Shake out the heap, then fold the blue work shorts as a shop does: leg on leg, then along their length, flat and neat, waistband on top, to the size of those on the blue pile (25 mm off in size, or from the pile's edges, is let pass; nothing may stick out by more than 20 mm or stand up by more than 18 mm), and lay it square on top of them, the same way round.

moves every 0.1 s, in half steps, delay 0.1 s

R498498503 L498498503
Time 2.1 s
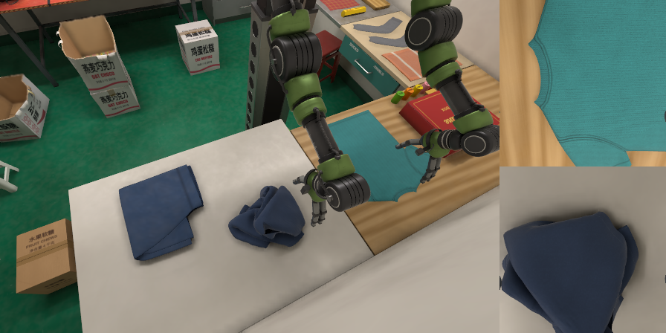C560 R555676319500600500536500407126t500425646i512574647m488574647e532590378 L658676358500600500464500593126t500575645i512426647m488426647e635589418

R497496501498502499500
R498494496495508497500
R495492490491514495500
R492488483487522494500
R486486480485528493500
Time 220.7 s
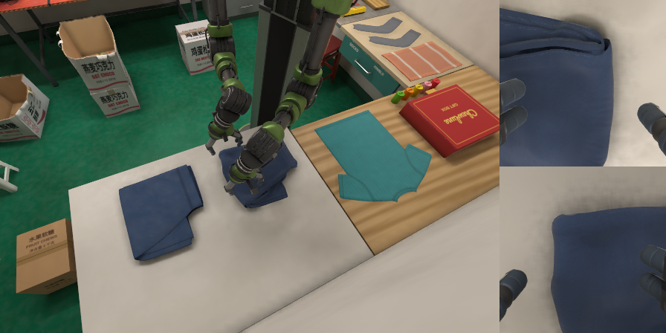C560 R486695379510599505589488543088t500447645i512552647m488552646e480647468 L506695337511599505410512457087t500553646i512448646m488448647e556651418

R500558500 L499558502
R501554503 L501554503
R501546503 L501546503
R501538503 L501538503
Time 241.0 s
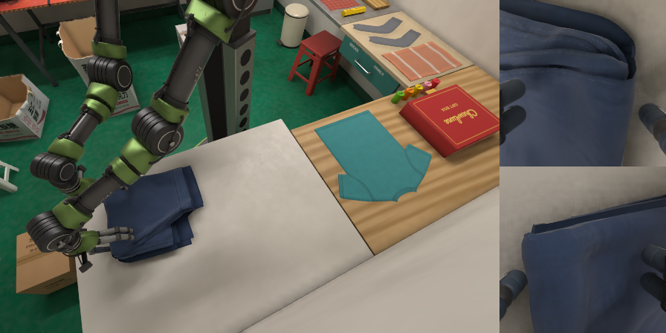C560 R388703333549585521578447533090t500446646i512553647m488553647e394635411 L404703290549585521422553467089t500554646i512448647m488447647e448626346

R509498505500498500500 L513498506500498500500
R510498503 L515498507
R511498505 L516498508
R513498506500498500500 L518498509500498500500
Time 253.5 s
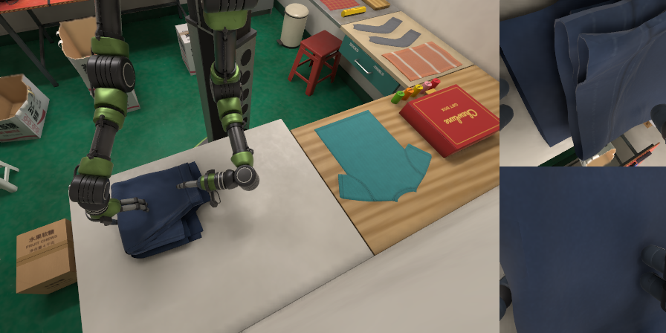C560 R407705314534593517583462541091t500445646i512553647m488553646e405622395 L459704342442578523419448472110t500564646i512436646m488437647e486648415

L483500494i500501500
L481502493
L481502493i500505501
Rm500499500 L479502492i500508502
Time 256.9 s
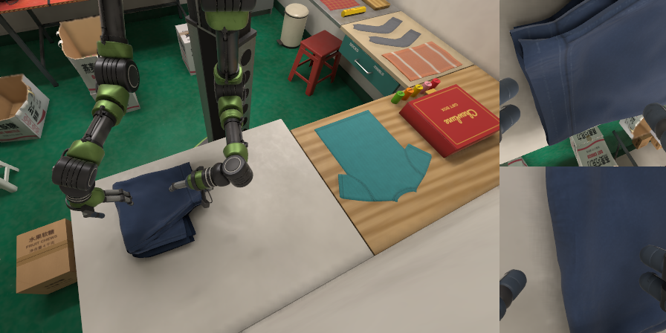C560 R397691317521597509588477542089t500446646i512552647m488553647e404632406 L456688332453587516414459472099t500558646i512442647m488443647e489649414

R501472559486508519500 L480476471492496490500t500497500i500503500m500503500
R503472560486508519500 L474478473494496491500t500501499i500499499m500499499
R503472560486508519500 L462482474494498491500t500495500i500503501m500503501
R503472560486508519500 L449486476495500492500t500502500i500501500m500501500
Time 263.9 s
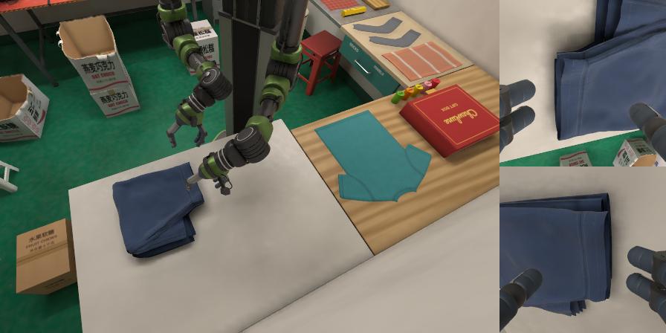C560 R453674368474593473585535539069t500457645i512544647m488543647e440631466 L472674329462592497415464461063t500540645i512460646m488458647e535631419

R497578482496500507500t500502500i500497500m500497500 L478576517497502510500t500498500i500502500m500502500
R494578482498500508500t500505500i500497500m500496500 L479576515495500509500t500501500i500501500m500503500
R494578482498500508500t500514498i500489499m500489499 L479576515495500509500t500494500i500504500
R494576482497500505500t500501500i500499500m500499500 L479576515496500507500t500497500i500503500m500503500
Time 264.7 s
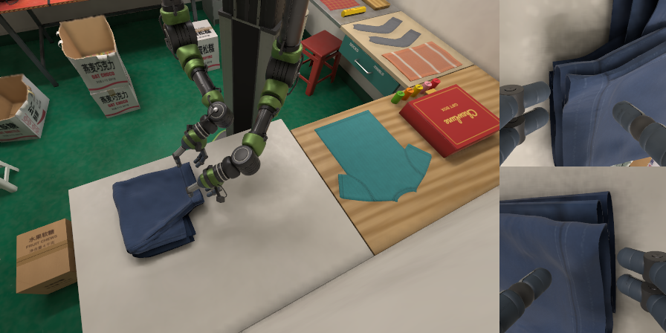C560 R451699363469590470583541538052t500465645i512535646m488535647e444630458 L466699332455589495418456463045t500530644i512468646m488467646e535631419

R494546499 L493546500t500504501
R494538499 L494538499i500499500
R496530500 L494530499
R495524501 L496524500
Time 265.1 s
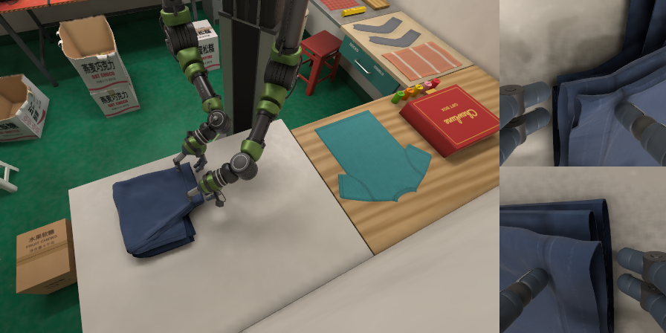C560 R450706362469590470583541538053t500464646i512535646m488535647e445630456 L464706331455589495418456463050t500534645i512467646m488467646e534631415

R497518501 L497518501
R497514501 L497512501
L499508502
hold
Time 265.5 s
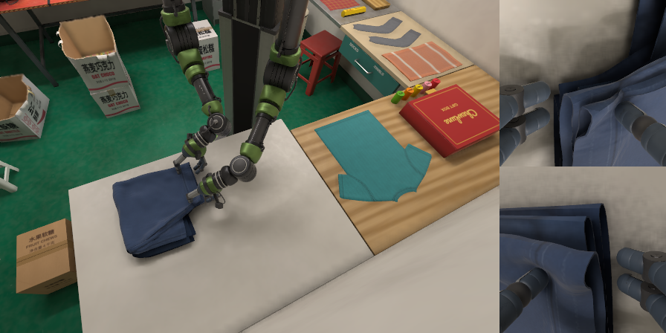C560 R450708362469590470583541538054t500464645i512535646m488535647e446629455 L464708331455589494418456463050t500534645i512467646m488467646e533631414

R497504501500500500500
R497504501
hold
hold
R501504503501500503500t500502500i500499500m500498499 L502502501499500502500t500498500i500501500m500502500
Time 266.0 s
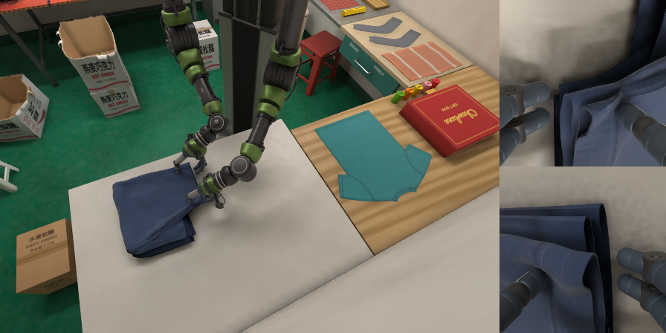C560 R450708362468590470583542537054t500464645i512535646m488535647e446629454 L464708331454589494418456463050t500534645i512467646m488467646e533631414

R504502505499500506500t500507499i500495499m500494499 L504502500497500505500t500493499i500505499m500506499
R506502506497500510500t500502500i500499500m500498499 L506502501498500508500t500499500i500501500m500501500
R506502509497500510500t500511498i500492499m500492499 L509502501498500508500t500489498i500507499m500507499
R506500509497500510500t500500501i500498500m500497500 L510502503498500508500t500501501i500502501m500502501
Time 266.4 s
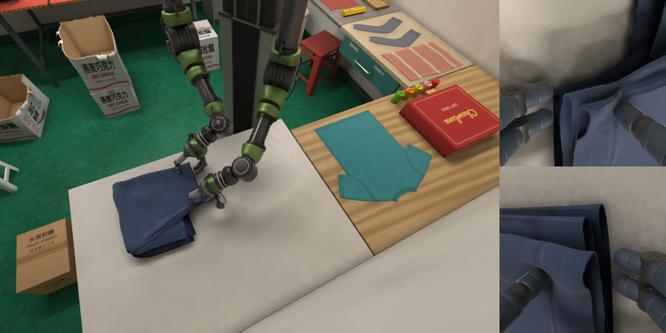C560 R450708362465588468581546537050t500464645i512532646m488531646e447629454 L464708331451587493420452464047t500533645i512469646m488470646e533631414

R508500510497500510500t500506500i500496500m500496500 L511500502496500507500t500494500i500504500m500504500
R509500508495500509500t500516497i500490498m500490498 L512502503496500507500t500484496i500510498m500510498
R509500508497500510500t500503499i500499500m500499500 L511500502496500507500t500496499i500502500m500502500
R506500506496500507500t500514496i500490498m500490498 L508500502499500506500t500485496i500510498m500511498
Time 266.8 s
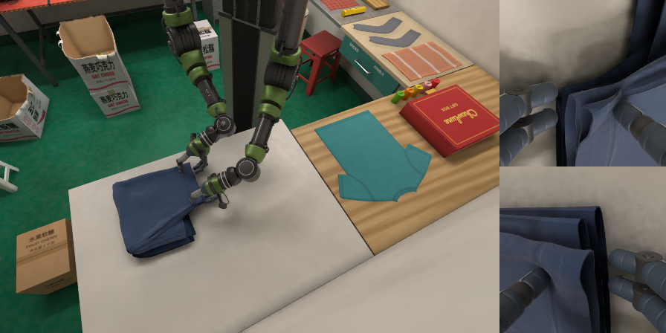C560 R451708363460585466578551536037t500471645i512525645m488524645e448629453 L466708331447585491422448465034t500528645i512476645m488477645e534631415

Rt500499500i500502501m500502501 Lt500485496i500511498m500511497
Rt500510498i500494499m500495499 Lt500485497i500510498m500510498
Rt500497502i500503502m500503502 Lt500491498i500505499
Rt500502501i500499501m500499501 Lt500495500i500502501m500501501
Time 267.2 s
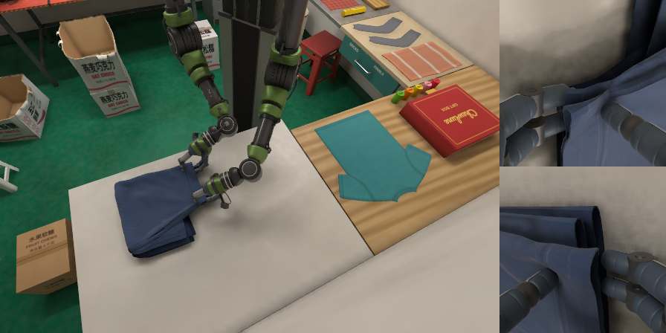C560 R452708363457583465577554535031t500473644i512522645m488521645e449629452 L466708331445583491424446465019t500521643i512484644m488486644e534631415

Rt500506500i500497500m500496500 Lt500497500i500500501m500498501
Lt500498501i500499501m500497502
Rt500500501i500505500m500506500 Lm500498501
R501502503501500503500m500508501 L502504504t500499500i500499500m500498501
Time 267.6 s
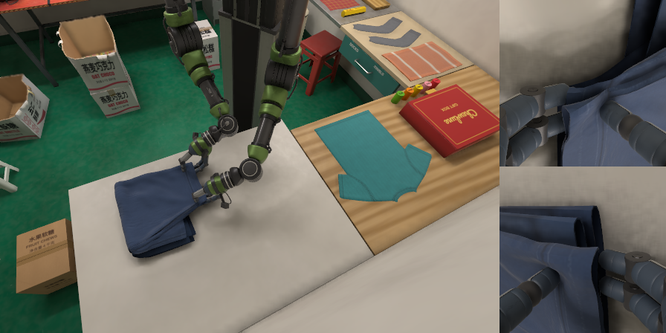C560 R452708363457583465577554535028t500474645i512520646m488518646e449629452 L466708331445583491424446465021t500522644i512482646m488485645e534631415

R504502505499500506500i500505501m500506501 L509504505t500500501i500497501m500496501
R506504506495500511500i500502500m500503500 L510504506500500500500t500506501i500491501m500489501
R508504507494500513500t500502500i500499501m500499500 L509506505498500503500t500501501i500495501m500493501
R508504507494500513500t500505499i500498500m500498500 L507506504497500505500t500503500i500494500m500493500
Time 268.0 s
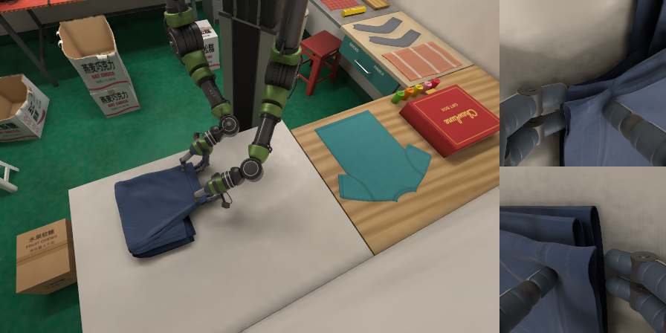C560 R452708364454581463574558534037t500471646i512526646m488526646e451628451 L468708331445583491424445465031t500526645i512478646m488478646e534631416

R509502508494500513500t500502499i500500501m500499500 L508504502495500509500t500500501i500499500m500498500
R508502510493502515500t500506498i500498499m500498499 L510504503495500511500t500499500m500499500
R509502508492500516500t500501499i500499500m500499500 L510504503494500513500
R508502507494500513500t500506499i500496499m500497500 L508502502495498511500
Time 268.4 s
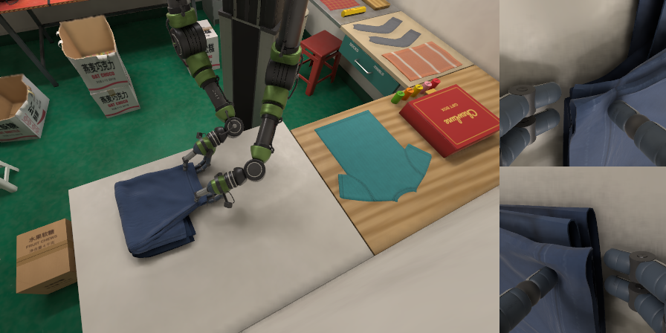C560 R453708365447575461569565531034t500473645i512524646m488524646e455627447 L468708332440579488427440467037t500529646i512475646m488475646e534631416

Rt500511497i500492498m500493498 Lt500496499
Rt500517495i500488497m500489497
Rt500501501i500502501m500502501 Lt500496499
Rt500496502 Lt500496499
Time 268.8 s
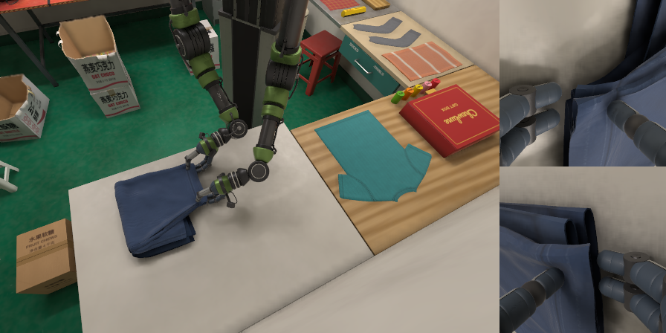C560 R454709365444572459566569530018t500481643i512516644m488516644e456626446 L469708332437577487430437468035t500528646i512475646m488475646e534631416

Rt500494503m500507502
Rt500495502
Rt500496501 Lt500496500
hold
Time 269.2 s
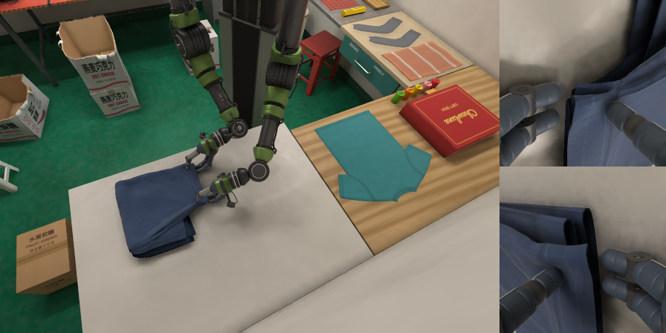C560 R454709365444572459566569530032t500474646i512523647m488523647e456626446 L469708332437577487430437468034t500526646i512475646m488475646e534631416

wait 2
R495498501496500507500t500497500i500503500m500502500 L498500503494502513500t500498499i500499500
R491494499494500513500 L496498500489500526500
R489492498i500502500m500502500 L492496498489500526500
R489492495496500507500t500501500i500499500m500499500 L490494494t500499500
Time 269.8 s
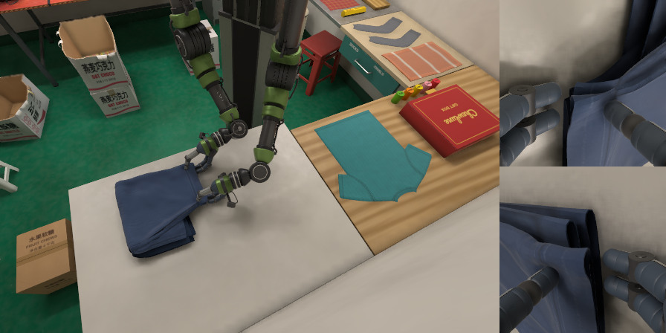C560 R453708365441569458563572529036t500472646i512525647m488525647e458625444 L469708332431571484435430470033t500525645i512475646m488475646e534631414

R489492498t500506498i500496499m500496499 L490490497t500497500i500503500m500503500
R491492499t500504500i500496500m500497500 L491490499t500498500
R496492500t500505498i500496499m500497499 L493490500t500496499i500504499m500504499
R500494500t500513496i500490497m500490497 Lt500488496i500510497m500510497
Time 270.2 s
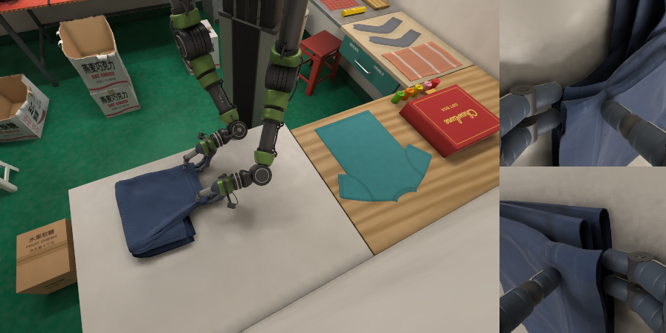C560 R452707364440567457562573528030t500475645i512522646m488522646e457625445 L467707331428567483438427472028t500522645i512477646m488477646e533631413

Rt500521492i500484495m500483495 Lt500482493i500515495m500515495
Rt500517494m500486496 L499498502t500486495i500511497m500512497
Rt500511496i500490497m500490497 Li500507498
Rt500504500i500495500m500496500 Lt500497500i500504500
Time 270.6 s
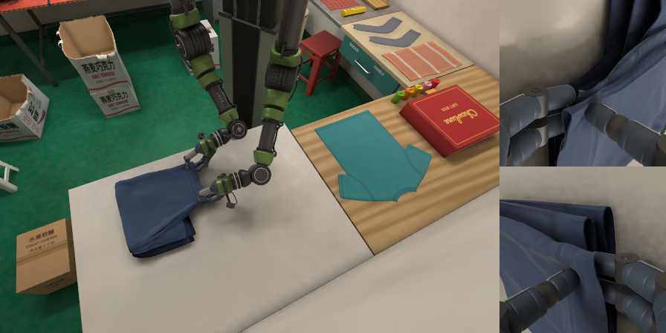C560 R452706364440567457562573528002t500491640i512510643m488510643e457625445 L467706330428567483438427472003t500508640i512488643m488488643e533631413

Ri500497500 Lt500497500m500504500
Ri500496500 Lt500495499i500505499m500505499
Rt500508498i500493498m500493498 Lt500491497i500508498m500508498
Rt500517492i500485494m500486494 Lt500482491i500515494m500515494
Rt500521488i500482491m500483492 Lt500480489i500516493m500517493
Rt500521488i500482491m500482492 Lt500479488i500516493m500517492
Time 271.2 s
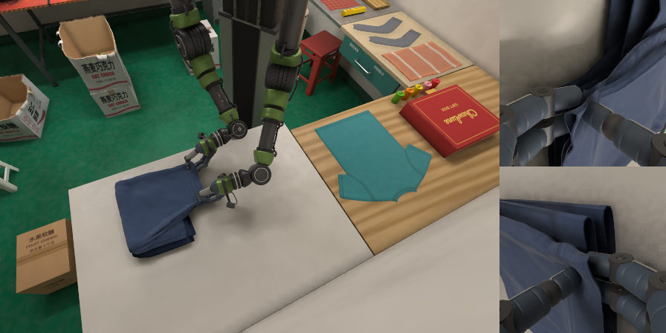C560 R452706364440567457562573528000t500492641i512507644m488507644e457625445 L467706330428567483438427472000t500507641i512492643m488491644e533631413

Rt500521488 Lm500517492
hold
Ri500483492
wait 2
R501500505 L502500504
R508498507 L508498507
R514496511t500522488 L515496509
R522494514 L522494514i500516493m500517492
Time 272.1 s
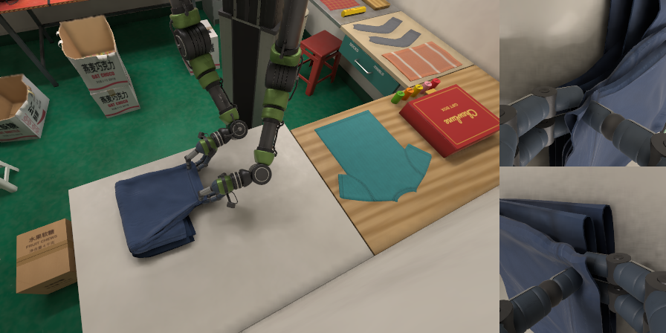C560 R453706364440567457562573528000t500492641i512507644m488507644e457625445 L468706331428567483438427472000t500507641i512492643m488491644e534631414

R527492517 L528492515
R532492517i500483491m500483491 L531490514m500518492
R532492517i500482491m500482491 L530490516
R528492515 L527490514t500479488
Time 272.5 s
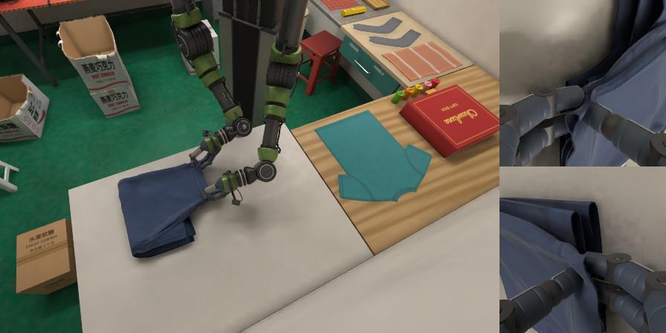C560 R458705366440567457562573528000t500492642i512507644m488507644e459625446 L473705333428567483438427472000t500507641i512492643m488491644e534631418

R522492514 L523492512m500518491
R517494510 L518494509
Li500516492
R504498505
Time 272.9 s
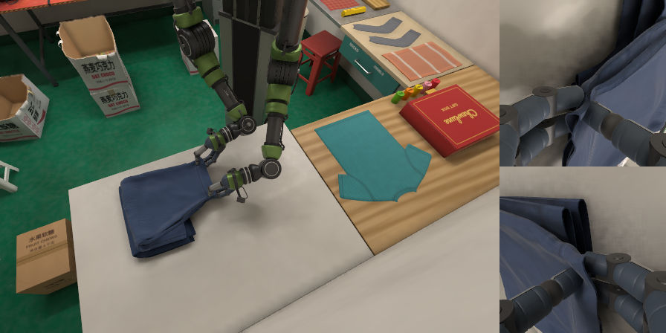C560 R461704368440567457562573528000t500492642i512507644m488507644e460625446 L476704335428567483438427472000t500507641i512492643m488491645e535631421

hold
hold
L501500503500500496500t500481490i500514494m500516493
L502500504501500494500t500493497i500505498m500506497
L501502503501500494500t500509503i500492502m500494501
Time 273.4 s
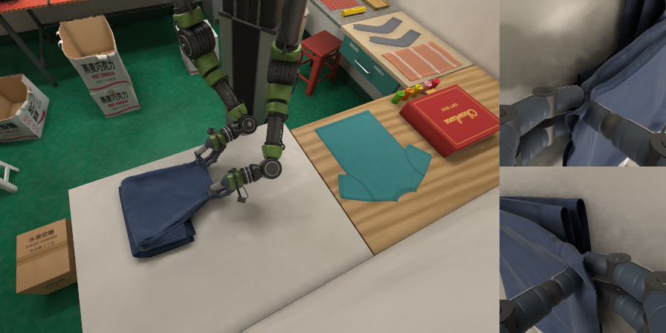C560 R461704368440567457562573528000t500492642i512507644m488507644e460625446 L476704335429569483437428471000t500507642i512492644m488491645e535631421

L501504503t500512504i500490503m500492502
L501506503t500519504i500484503m500485502
L501506503t500510502i500492502m500492501
L504506505t500510500i500491500m500490500
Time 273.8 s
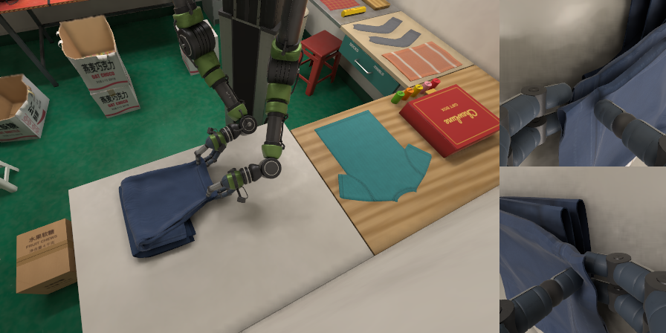C560 R461704368440567457562573528000t500492642i512507644m488507644e460625446 L476705335430570484436429471026t500522646i512479647m488479647e535631421

L507506504t500503500i500497500m500497500
L506508506t500507500i500493500m500493500
L501508505t500503500i500496500m500497500
L492506502501500498500t500506500i500493500m500493500
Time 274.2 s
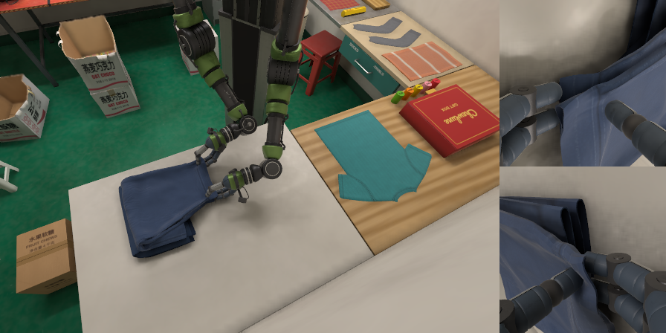C560 R461704368440567457562573528000t500492642i512507644m488507644e460625446 L477707335430570483436429471038t500528646i512473647m488473647e534631420

L484502500502500497500t500503500i500496500m500497500
L475498494t500505500i500495500m500495500
L469496490
L465496488
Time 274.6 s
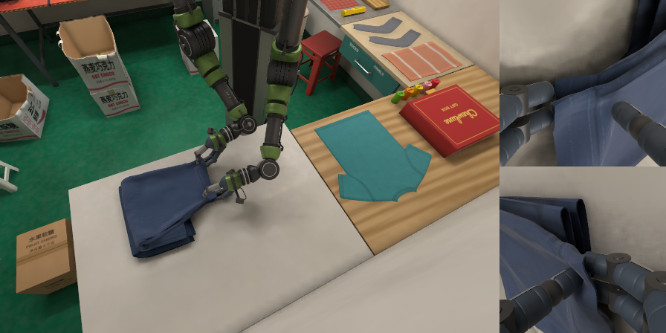C560 R461704368440567457562573528000t500492642i512507644m488507644e460625446 L474707334431571484435430470047t500533646i512468647m488468647e534631419

L462498489
L465498488
L467498489
L478498494
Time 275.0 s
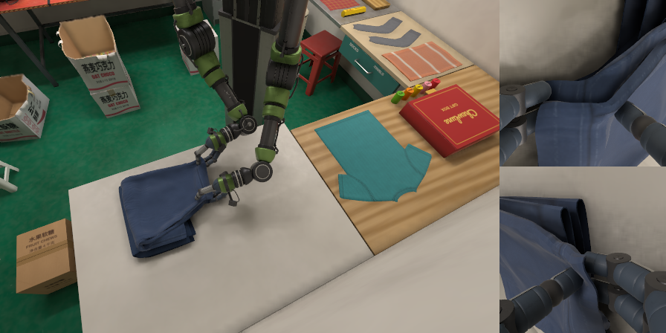C560 R461704368440567457562573528000t500492642i512507644m488507644e460625446 L468707332431571484435430470049t500534646i512467647m488467647e534631416

hold
hold
L499498502
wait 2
L503498502500500496500t500502500i500498500m500498500
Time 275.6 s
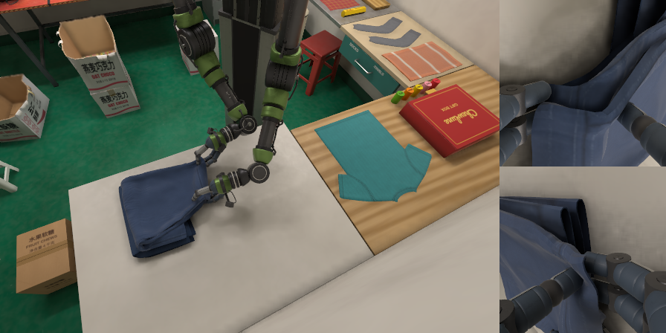C560 R461704368440567457562573528000t500492642i512507644m488507644e460625446 L467707331431571484435430470050t500534646i512467647m488467647e534631415

L508496502502500492500t500504500i500496500m500496500
L510496503506500487500t500505500i500495500m500496500
L510496506507500485500m500497500
L509498508508500484500t500504500i500496500m500496500
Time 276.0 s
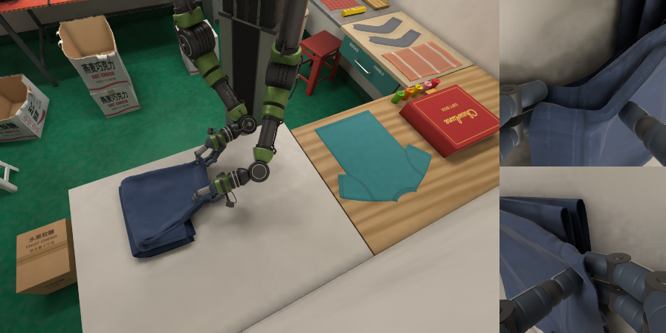C560 R461704368440567457562573528000t500492642i512507644m488507644e460625446 L468707332436575486431435469058t500538646i512463647m488463647e534631416

L509498508507500485500t500504500i500496500m500496500
L509498505507500485500t500505500i500495500m500494500
L509496505504500486500m500496500
L509496505506500487500t500505500i500495500m500494500
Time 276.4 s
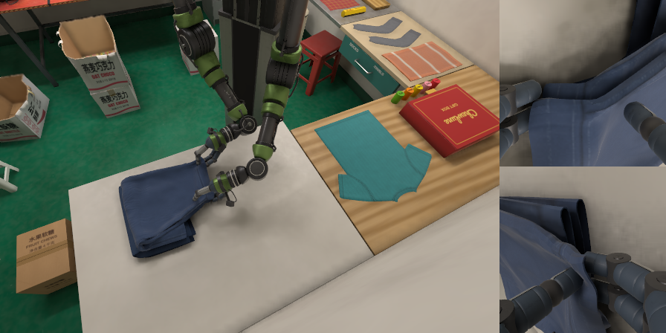C560 R461704368440567457562573528000t500492642i512507644m488507644e460625446 L470707332442581489426442466067t500543646i512458647m488458647e535631418

L509496505505500489500i500496500m500496500
L510498506505500489500t500506500i500494500m500494500
L509498508505500489500t500504500m500496500
L509498508505500489500t500506500i500494500m500494500
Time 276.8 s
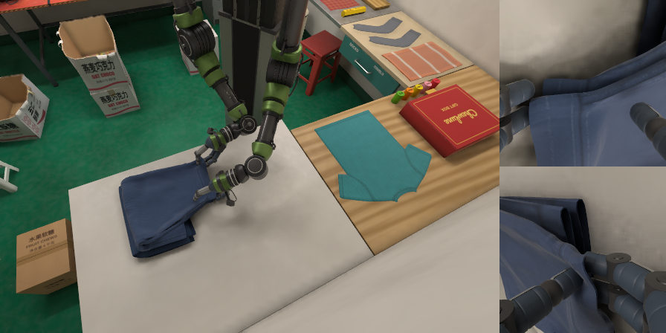C560 R461704368440567457562573528000t500492642i512507644m488507644e460625446 L472707333448585492422449465078t500549646i512454647m488453647e535631419

L508498507503500490500i500494500
hold
hold
hold
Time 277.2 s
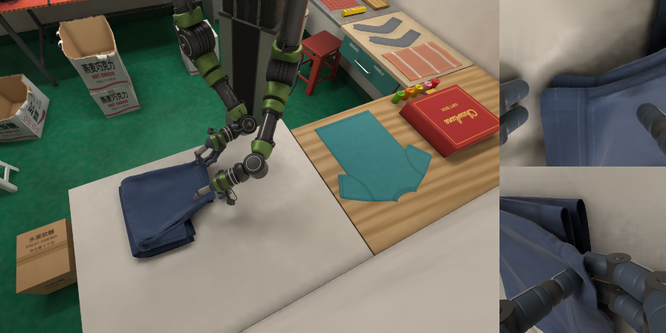C560 R461704368440567457562573528000t500492642i512507644m488507644e460625446 L473707334452587493420453464086t500552646i512450647m488449647e535631420

Li500497500
hold
Li500496499
L500498504
R501496503 L500498507501500503500i500496499
R501494503 L502496513501500505500t500498500i500501500m500501500
R500492504 L501496517502500508500t500494500i500506501m500504500
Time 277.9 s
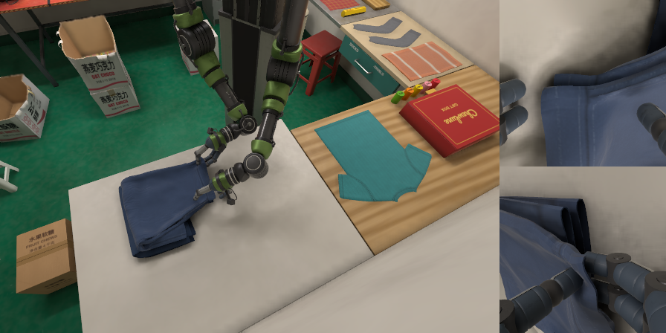C560 R461704368440567457562573528000t500492642i512507644m488507644e460625446 L473706334451587493420452464087t500552646i512448646m488449647e535631421

R498490503 L500494523501502510500t500490500i500509501m500507500
R498490503 L499492525503502511500t500489500i500510500m500509500
R498488503 L499490528502502513500t500503500i500499500m500499500
R501488503 L501490529503502514500
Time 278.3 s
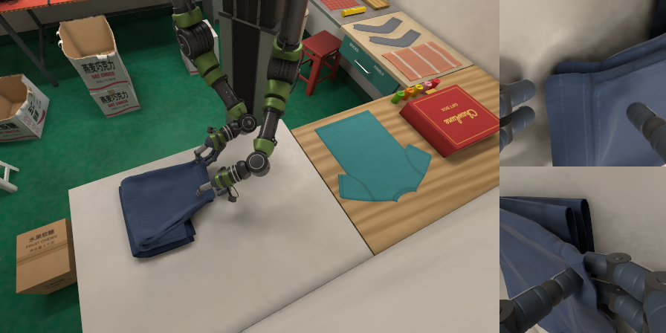C560 R461702368440567457562573528000t500492642i512507644m488507644e459626448 L473705338445584495423448464069t500543646i512457647m488456647e536631423

R501488503 L498492529503502514500t500506500i500495500m500496500
R501488503 L496496533502502513500
R500488504 L493500535502502513500t500499500i500500499m500501500
R500488504 L492502537502502513500i500501500
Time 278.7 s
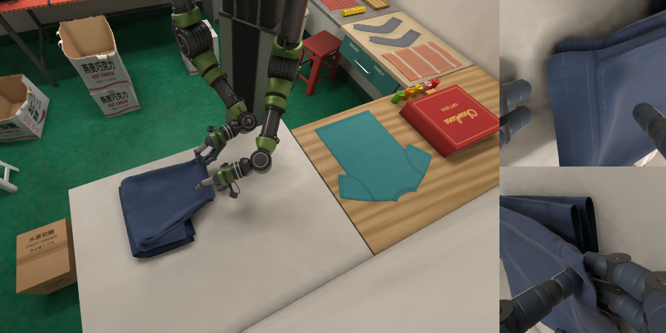C560 R461701368440567457562573528000t500492642i512507644m488507644e457626449 L472705343439579497427442464080t500549646i512452647m488452647e536630426

R500488504 L491502534502502513500t500498500
R499488502 L492502533502502513500t500494500i500505500m500505500
R499490502 L492500528500502512500t500499500i500502500m500501500
R499492502 L494500525501502510500t500495500i500505500m500505500
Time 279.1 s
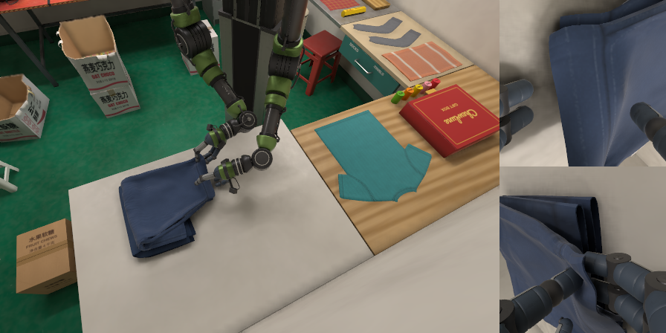C560 R461699368440567457562573528000t500492642i512507644m488507644e456627450 L471705348433575498431437464073t500545646i512455647m488455647e537630428

R500494504 L494500517t500502500i500499500m500499500
hold
hold
L501498503
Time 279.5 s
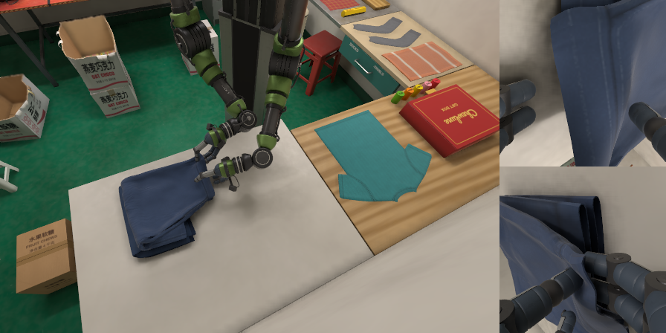C560 R461698369440567457562573528000t500492642i512507644m488507644e456627451 L470705350431573499432436464075t500547646i512455647m488454647e537630429

Li500499500
hold
L499498502
L491498499
L480500495
L469500490
L461500488
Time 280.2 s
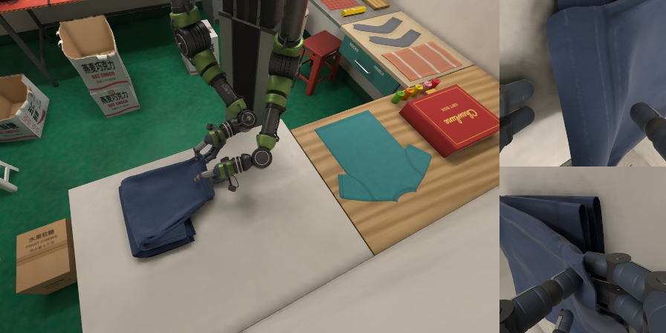C560 R461698369440567457562573528000t500492642i512507644m488507644e456627451 L468705350431573499432436464075t500547646i512454647m488454647e537630427

L457498486
L458498484
L460496485
L466494486i500501500
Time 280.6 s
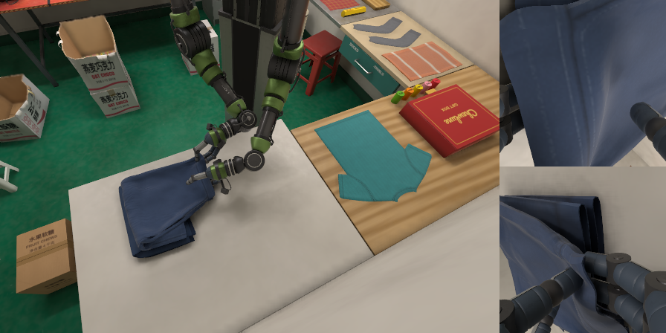C560 R461698369440567457562573528000t500492642i512507644m488507644e456627451 L461705347432573499432436464075t500547646i512454647m488454647e536631422

L473488486t500496500i500503500m500503500
L483484490t500497500
L493480489497498501500t500494500i500505500m500505500
L500478488495498501500t500498500i500503500m500503500
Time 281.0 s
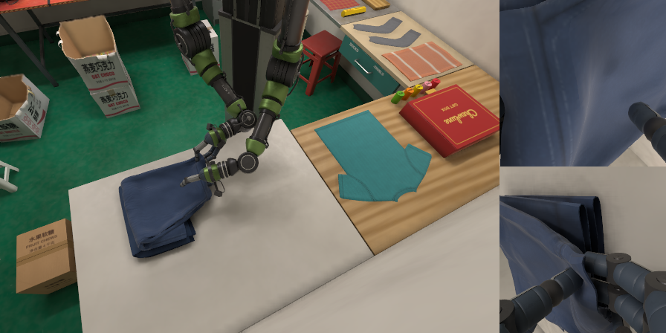C560 R461698369440567457562573528000t500492642i512507644m488507644e456627451 L457704344432573499432436464071t500544646i512456647m488456647e536631421

R501502503 L508482484492498502500t500496500i500504500m500503500
R501506503 L514488478491498504500t500490498i500508499m500508499
R501510503 L517492473489496503500t500498500i500502500m500502500
R502510501 L519496469489496503500t500492499i500507500m500507500
